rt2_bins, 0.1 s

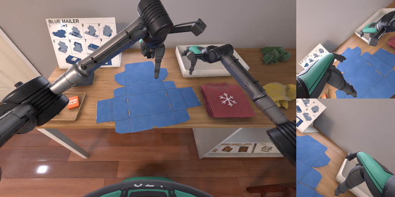R 672 -209 163, 28 11 -95, 94 19 30, 96, tips 15 -12 123, 24 105 124, 6 106 125, -10 40 66, -21 39 60. L 497 -28 286, 0 0 -100, -100 0 0, 96, tips 15 12 123, 24 -105 124, 6 -106 125, -10 -40 66, -21 -39 60. Base. Head 0 49. Camera 103 0 585, 61 0 -79, 0 -100 0

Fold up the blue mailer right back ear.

0 122 126 124 124 143 127 0 128 128 128 128 128 128 128 128 128 128 128 128 128 128 128 128 128 128 128 128 128 0 128 128 128 128 128 128 128 128 128 128 128 128 128 128 128 128 128 128 128 128
